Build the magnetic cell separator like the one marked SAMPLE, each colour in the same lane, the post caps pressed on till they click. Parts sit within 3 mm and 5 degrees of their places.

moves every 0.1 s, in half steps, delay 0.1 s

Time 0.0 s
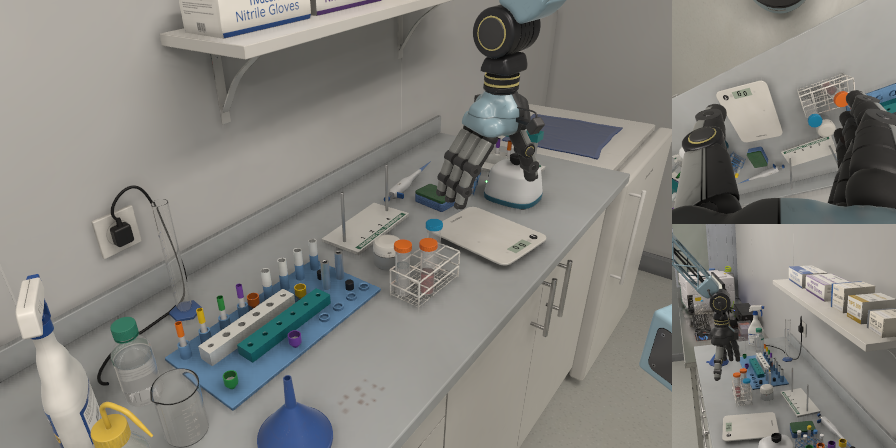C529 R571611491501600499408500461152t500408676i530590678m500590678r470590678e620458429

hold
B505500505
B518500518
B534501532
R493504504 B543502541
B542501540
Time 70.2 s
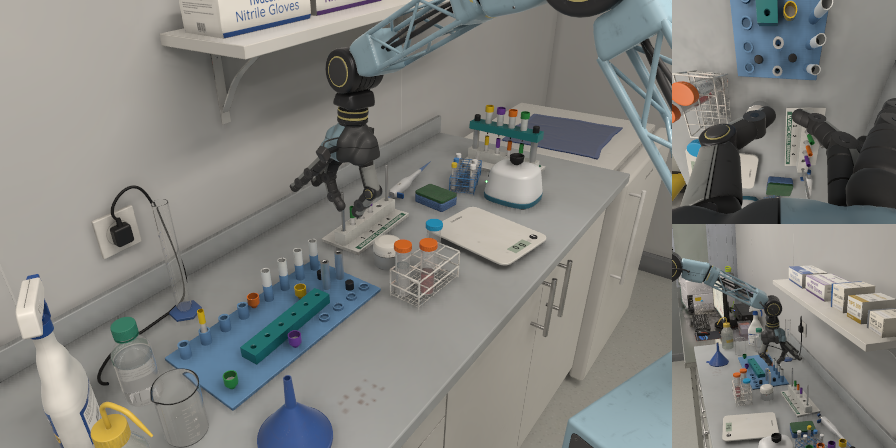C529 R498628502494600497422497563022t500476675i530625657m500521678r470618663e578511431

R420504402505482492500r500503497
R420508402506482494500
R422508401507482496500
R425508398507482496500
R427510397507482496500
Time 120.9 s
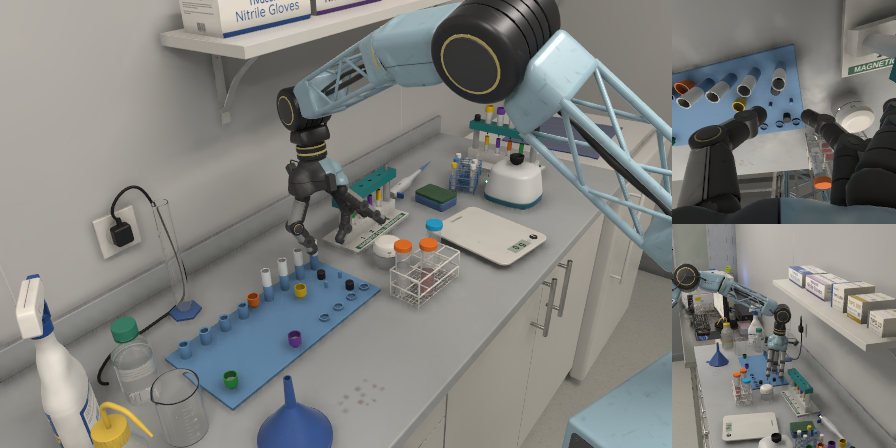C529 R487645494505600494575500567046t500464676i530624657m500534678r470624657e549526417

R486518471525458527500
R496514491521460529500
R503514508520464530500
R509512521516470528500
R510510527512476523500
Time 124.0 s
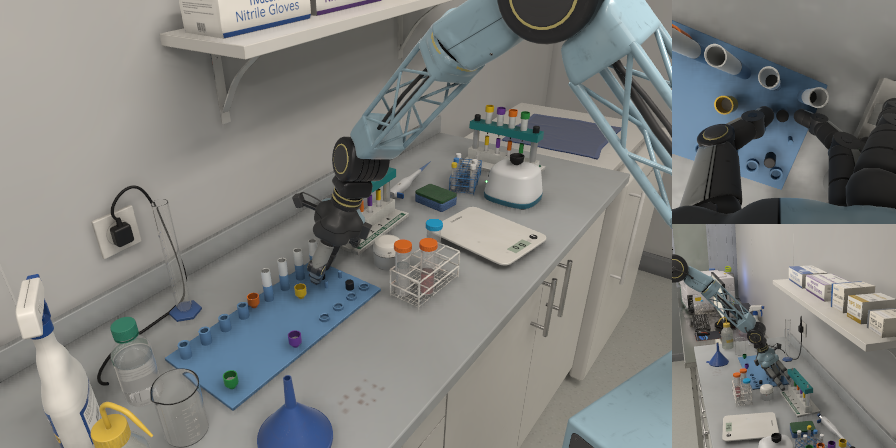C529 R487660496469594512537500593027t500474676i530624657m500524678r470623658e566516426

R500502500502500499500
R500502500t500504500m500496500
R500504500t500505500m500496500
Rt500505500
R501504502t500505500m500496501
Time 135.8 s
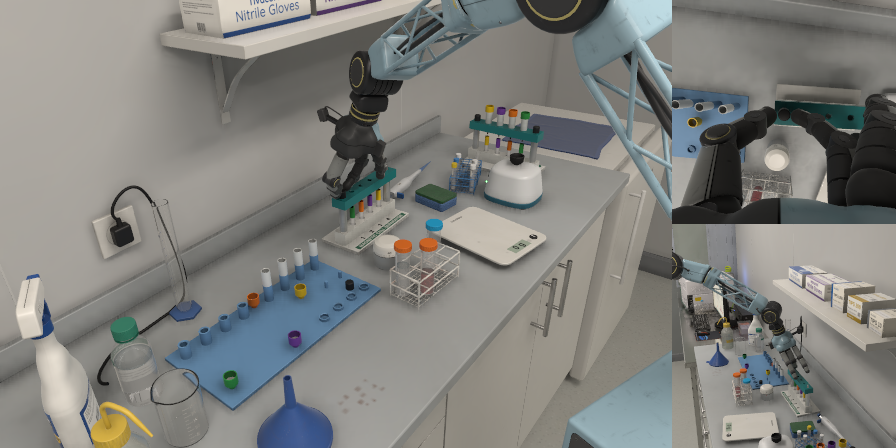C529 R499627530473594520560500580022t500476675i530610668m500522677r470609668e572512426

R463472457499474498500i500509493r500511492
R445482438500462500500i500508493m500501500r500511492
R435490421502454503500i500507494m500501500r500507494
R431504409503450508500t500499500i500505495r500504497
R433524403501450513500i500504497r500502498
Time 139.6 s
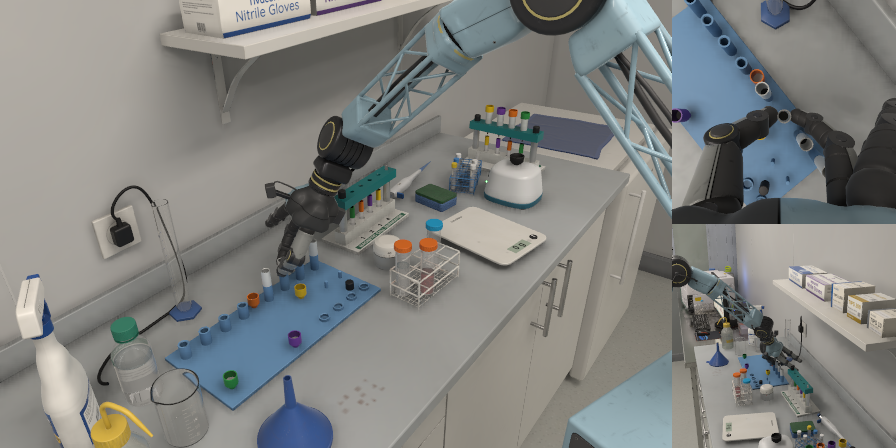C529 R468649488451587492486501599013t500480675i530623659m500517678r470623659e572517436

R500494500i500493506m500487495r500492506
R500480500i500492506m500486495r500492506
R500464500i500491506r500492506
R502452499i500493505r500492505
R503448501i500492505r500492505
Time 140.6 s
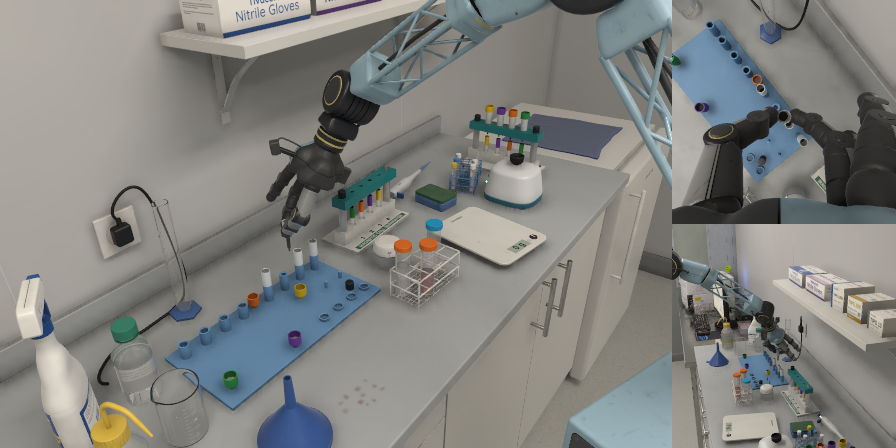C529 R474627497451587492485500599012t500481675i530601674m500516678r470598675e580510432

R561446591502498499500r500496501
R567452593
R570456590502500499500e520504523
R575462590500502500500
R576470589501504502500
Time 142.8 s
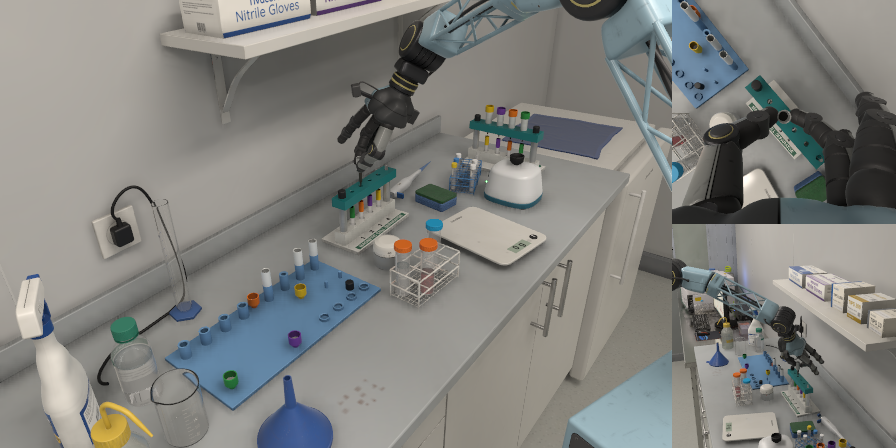C529 R510621545450587496485497599012t500481675i530601674m500516678r470594676e592517452

R500532500
R500534500
R500530500
R502518499
R500508500
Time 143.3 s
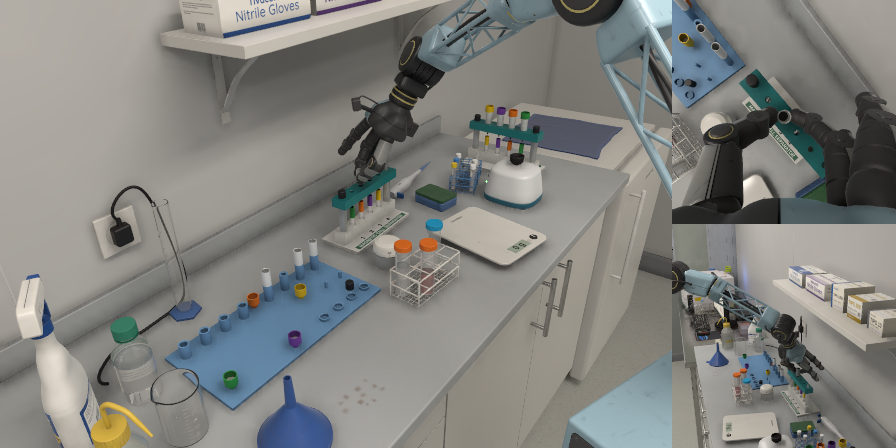C529 R510628545451587496485497599012t500481675i530601674m500516678r470594676e592519454

R500502500
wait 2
R500498500t500504499m500493498
Rt500500501m500499500
Rt500499500m500501500
hold
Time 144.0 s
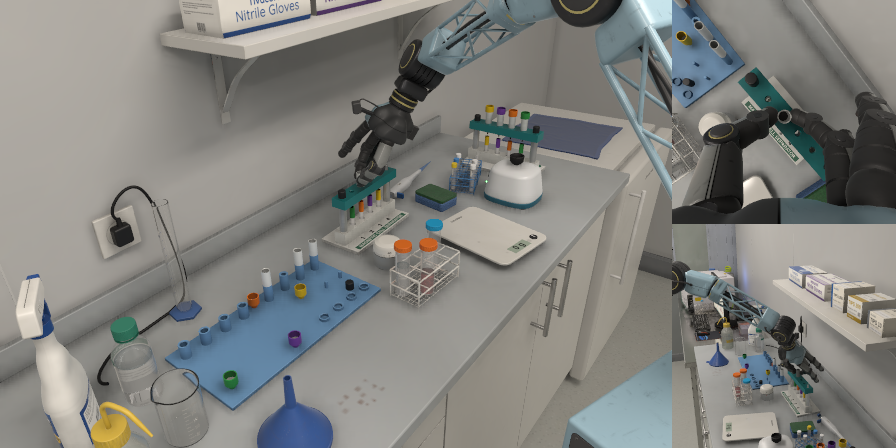C529 R510629545451587496485497599014t500480676i530601674m500517678r470594676e592519454

Rt500499499m500501499
R500496500t500499499i500502499m500501499r500502499
R500480500t500494500i500503498m500505500r500504498
R501464497i500513492m500506500r500514493
R500458488500492500500i500514491r500522488
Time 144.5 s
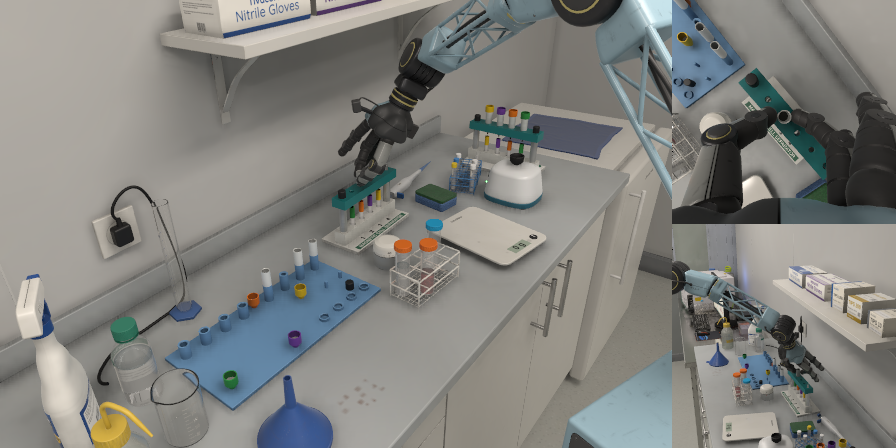C529 R510626545450587496486497599021t500477675i530603673m500521678r470597675e592518453

R498462478500482500500i500512491m500502500r500520488
R495480467498472501500i500507494r500514490
R492496458498462501500i500505496r500509493
R491510449498452501500r500506495
R492516443497446499500i500507494e488518518
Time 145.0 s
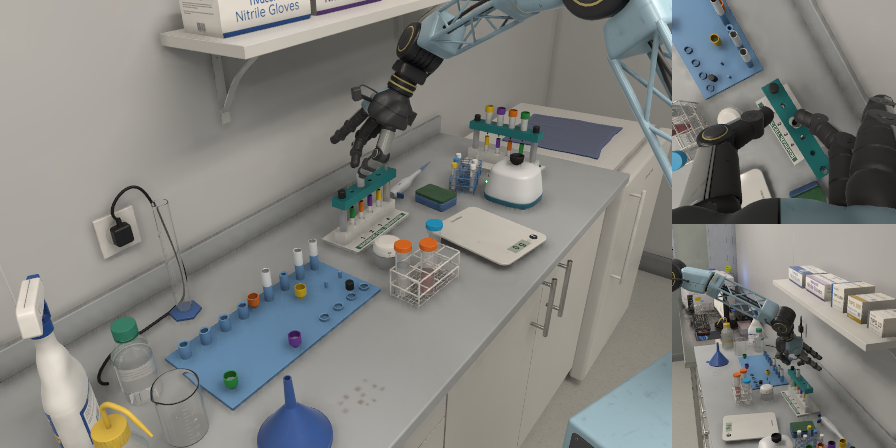C529 R509620536452586484462496592028t500474675i530616665m500524678r470622659e594518454

R494520442499444498500i500505496
R493522445499442498500i500505496r500501499
R494522447500442496500
R493520452501444494500i500504496
R491520453502444496500i500503497
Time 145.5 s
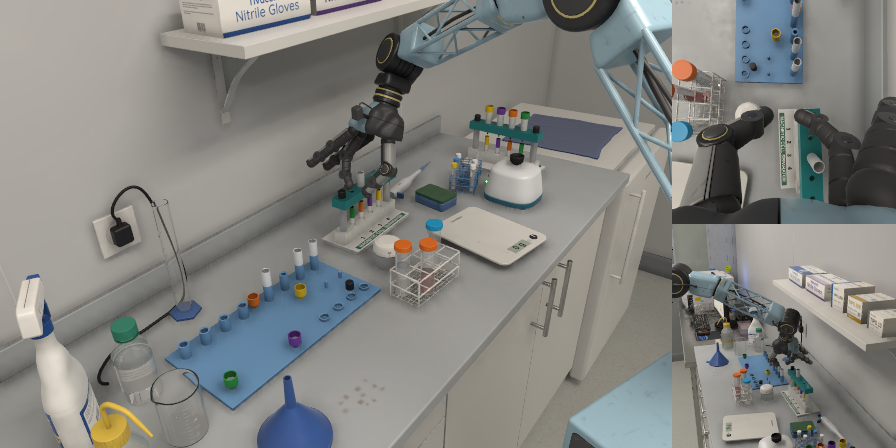C529 R508625521469587462420498560028t500474675i530622659m500524678r470624657e588523457

R489520457502442496500
R487520461505442497500
R483520459505444497500
R483518459505444497500
R482520461506444498500
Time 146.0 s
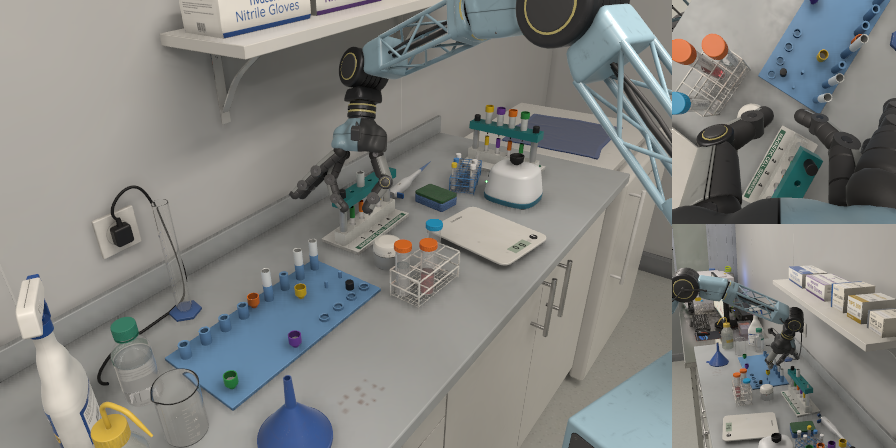C529 R505631509494589455400499509028t500474675i530625657m500524678r470625657e580529458

R481522460507444500500
R482522457507444500500
R485526458507444500500
R486532457507444500500
R491536453506446501500
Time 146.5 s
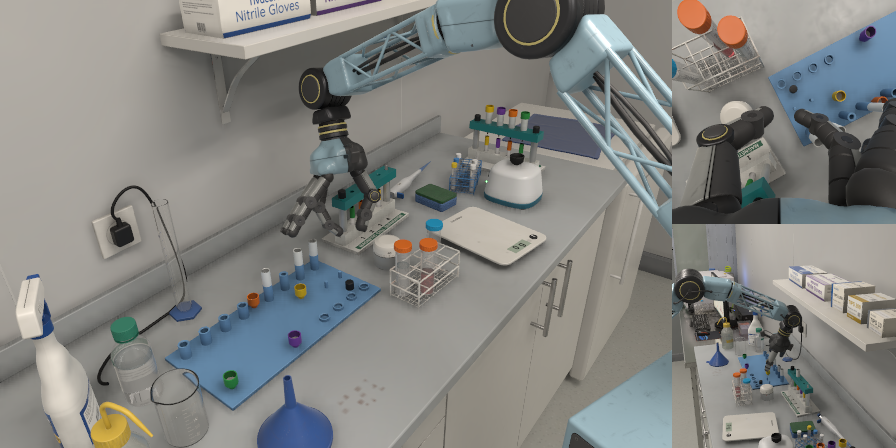C529 R501638498516592464410499457028t500474675i530625657m500524678r470625657e572530454

R492540451504448502500
R496544457505454504500
R499546465504464502500e484494479
R500542478503480501500
R499536491503492501500
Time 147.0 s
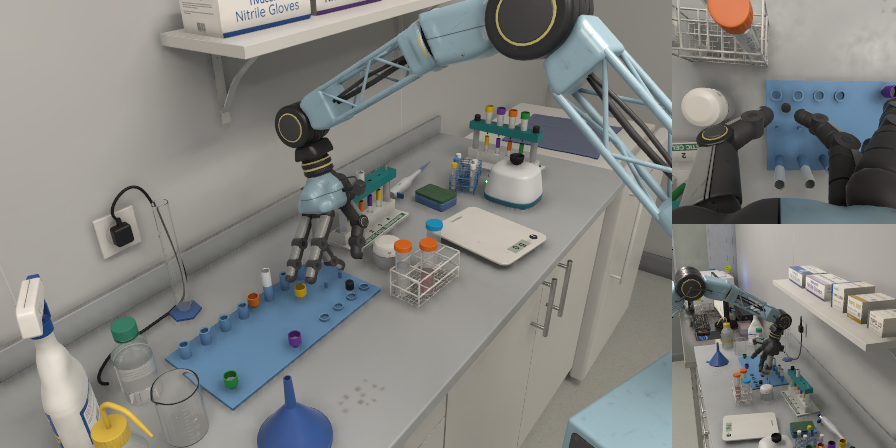C529 R500649487527593477435500424028t500474675i530625657m500524678r470625657e567529449

R502524499
R502508499
hold
R500500500
hold
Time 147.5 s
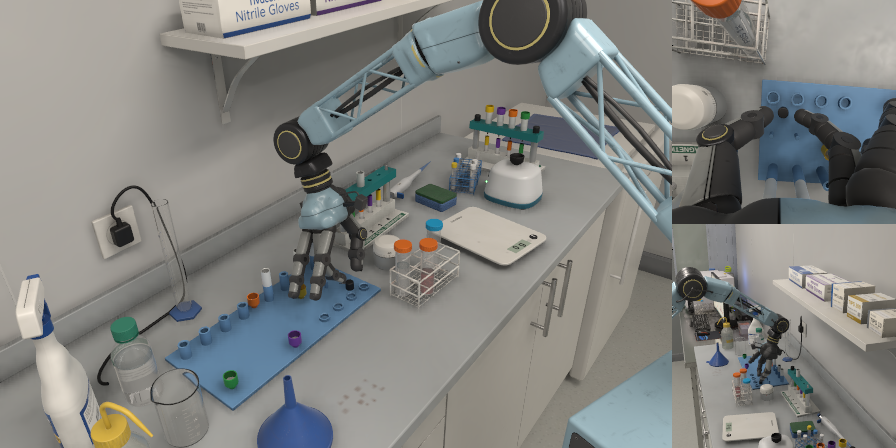C529 R500654486527594478437500423028t500474675i530625657m500524678r470625657e567530450

hold
R500510500498498501500
R500522500
R501528502
R500524500
R502516499
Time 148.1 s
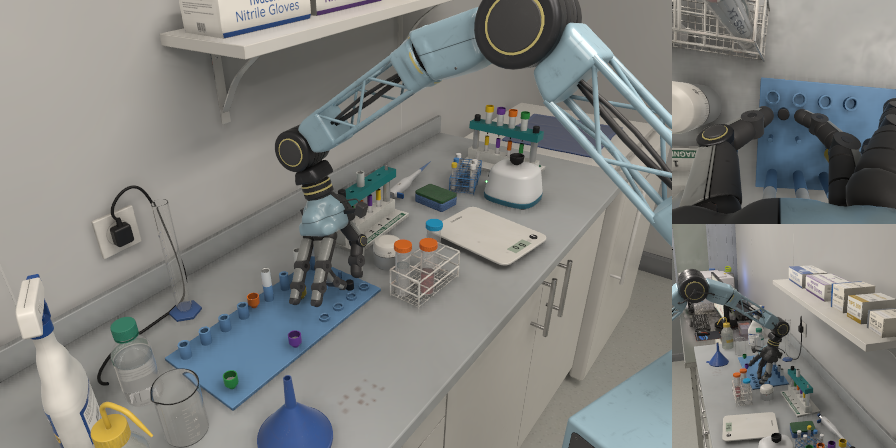C529 R500659486527594477437499422028t500474675i530625657m500524678r470625657e565533451

hold
R500502500
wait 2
Rt500501500m500499500
R500502500t500504500m500496500
hold
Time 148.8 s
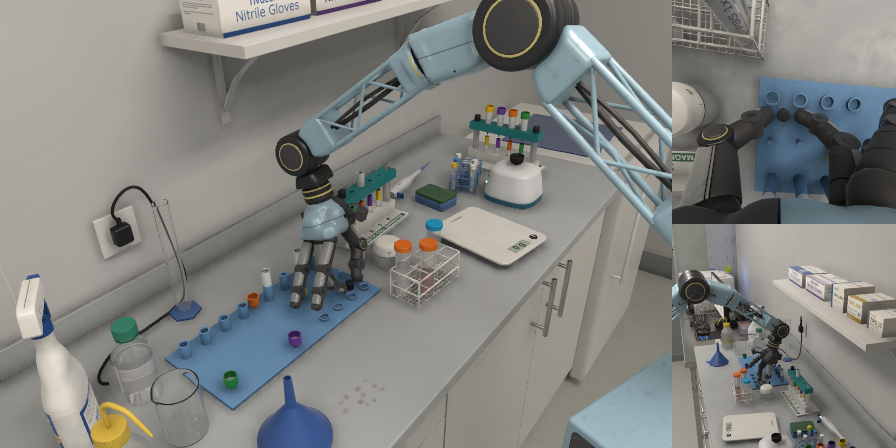C529 R500660486527594478437500422026t500474675i530625657m500523678r470625657e565533452

R500502500502500499500m500496500
Rt500505500m500496500
Rm500496500
Rt500505500m500496500
Rt500505500m500496500
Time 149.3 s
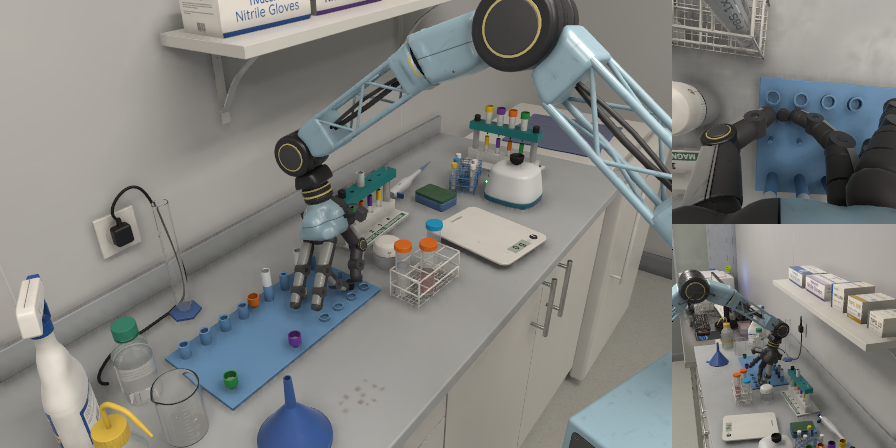C529 R500660487528594479437501422017t500477676i530625657m500517678r470625657e565533451

Rt500506500m500496500
Rt500502499m500498499
R501502497t500505497i500497503m500494497r500497502
R501498497t500509496i500493506m500489495r500493506
R500482500t500508497i500493506m500490496r500493506
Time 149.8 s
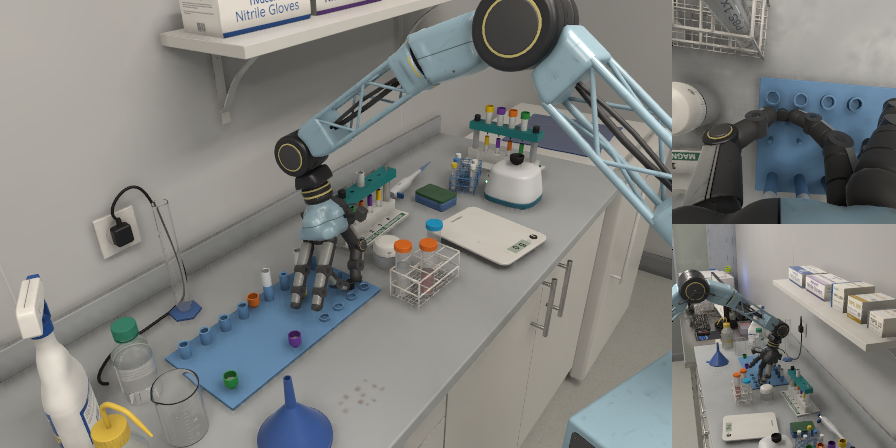C529 R500660486528594479437501422013t500479676i530622659m500515677r470621660e565533451

R502460503498504501500t500504499i500492506m500494498r500492506
R506440513498514501500t500503499i500492506m500496498r500492506
R509428525499524498500i500492506r500492506
R513430542496536498500t500504499i500492505m500494498r500492505
R515438552495548496500t500505499i500494504m500493498r500494504
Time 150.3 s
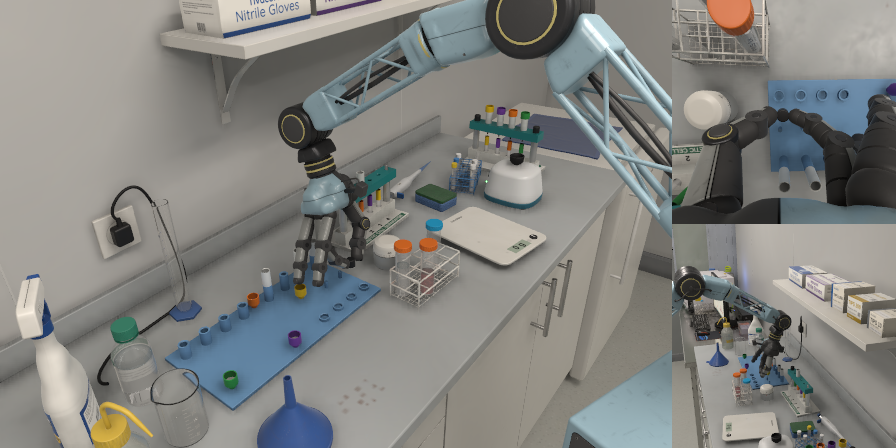C529 R501644491524593473425500434014t500479676i530610668m500516677r470610669e570528451

R516450558492556495500t500506498i500494504m500491497r500495503
R514460555492558498500i500493504m500490497r500493504
R513468553492558498500t500507498m500489496
R514472551492556498500t500508497i500496502m500488495r500495503
R513478549493556500500i500496502r500496502
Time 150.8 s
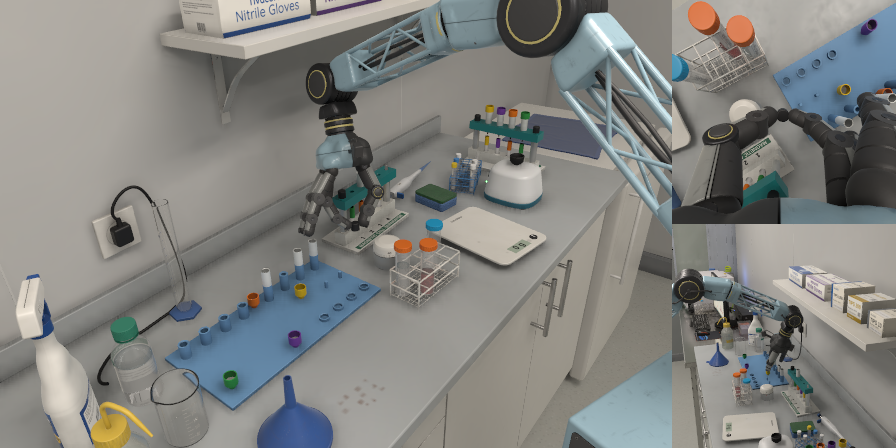C529 R505633506507591458402500482013t500479676i530601673m500516677r470601674e576530458

R512480547493558500500i500495502m500487495
R512480545494558502500
R514484543494558502500i500496501r500498501
R517484541495556503500
R520482542497556502500
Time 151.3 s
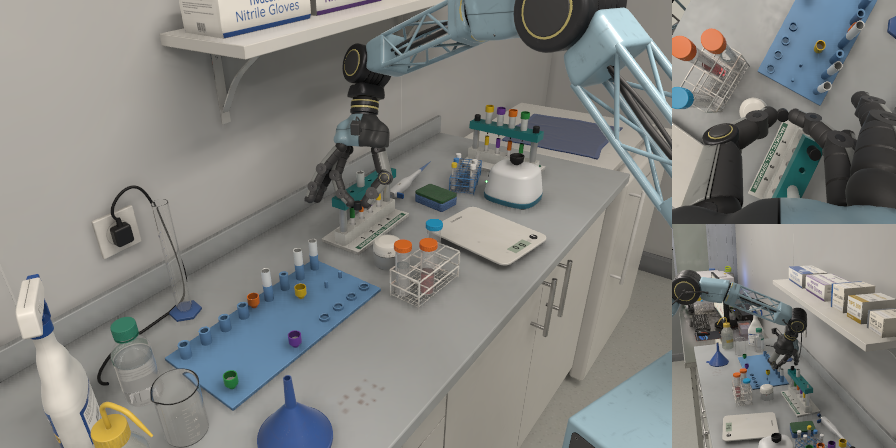C529 R508628519480588457409500541013t500480676i530595676m500515677r470597676e585528461

R525482539498558504500
R527484538499558503500e531466478
R530482540501558502500
R533480540501556502500
R537482543502556499500
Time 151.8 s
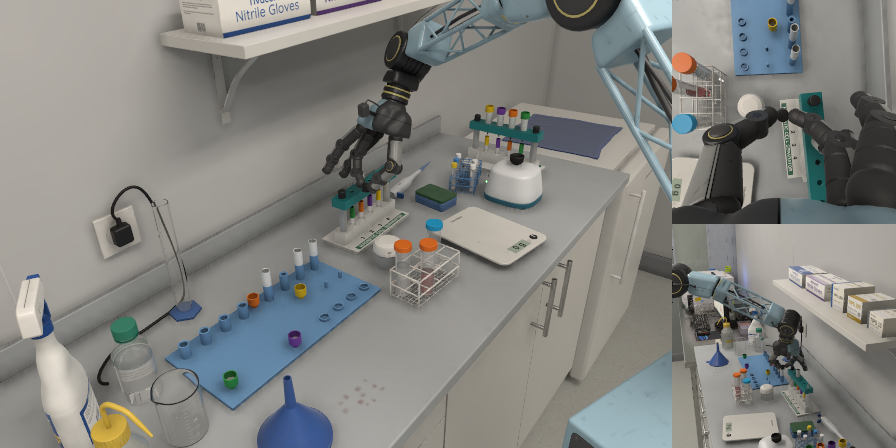C529 R516623531459587473444499583013t500480676i530595676m500515677r470597676e594519456

R538482547502558499500
R531484549502558496500
R532486553503556493500
R527490561503556491500
R522494567503556491500
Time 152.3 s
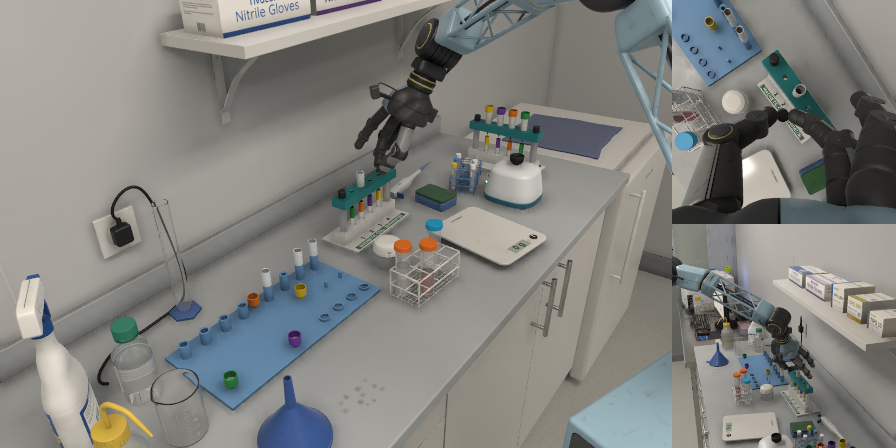C529 R524620545456590496490499599013t500480676i530595676m500515677r470597676e596513449

R515496571502554489500
R512500573500550488500
R506508568500544488500
R503514556501534490500
R499520536501522494500
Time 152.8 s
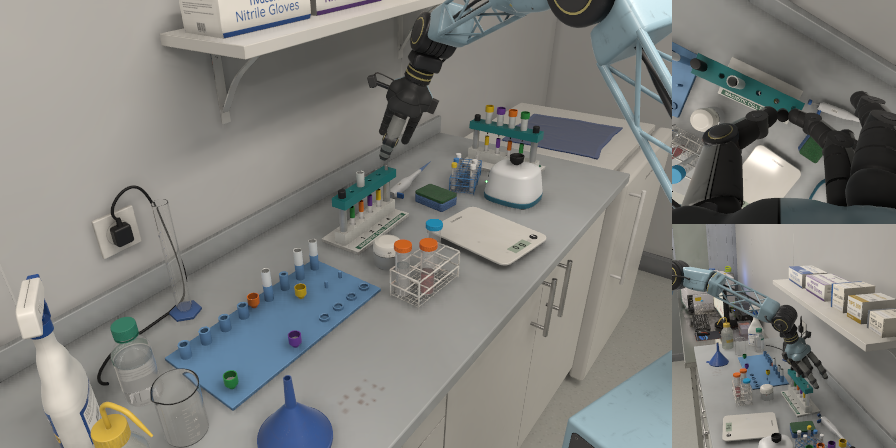C529 R527621563467594513533499594013t500480676i530595676m500515677r470597676e587519451

R500524519501510497500
R502520506501504497500t500507498i500500501m500489496r500499500
R500508500t500504499m500493498
R499504498t500503499i500504499m500495498r500502498
Ri500506497r500506497
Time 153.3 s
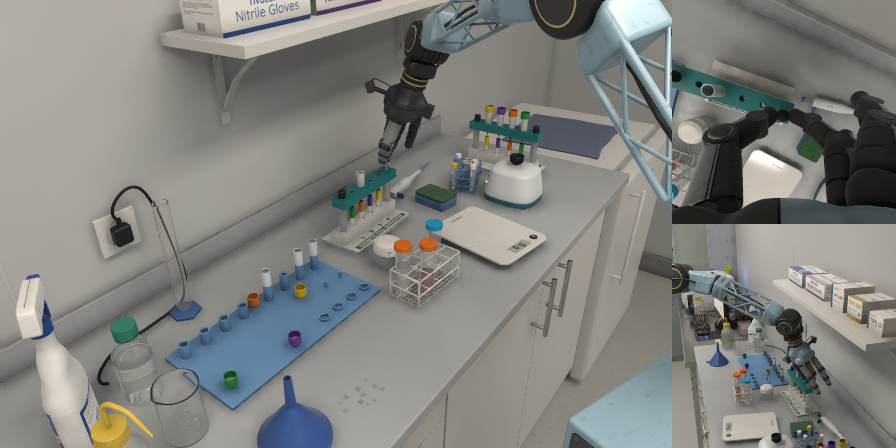C529 R527625566470594515538498592014t500479676i530596676m500516678r470596676e584521453

Ri500507496r500507497
Rm500494498r500506497
hold
Ri500503499r500502499
R500502500
R501508502501500502500
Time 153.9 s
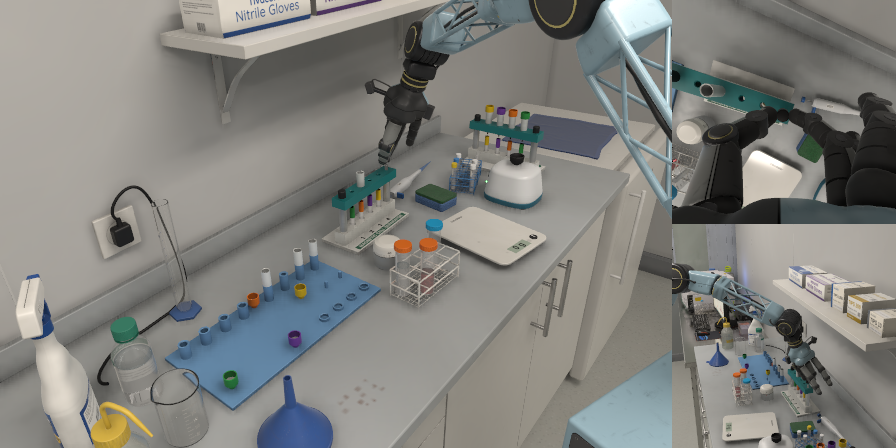C529 R527625566470594515538498593014t500479676i530604672m500516678r470604672e584521453

R503512501500498504500
R503514501i500501499
R503512501501500502500
R500514500
R500512500i500499500
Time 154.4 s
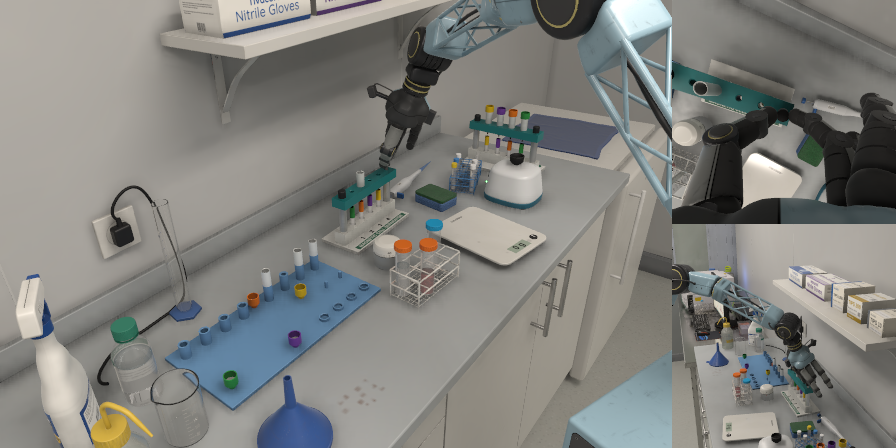C529 R527628566468593515537498593014t500479676i530606671m500516678r470605672e585522454

R500510500
R499506498
hold
hold
R500502500
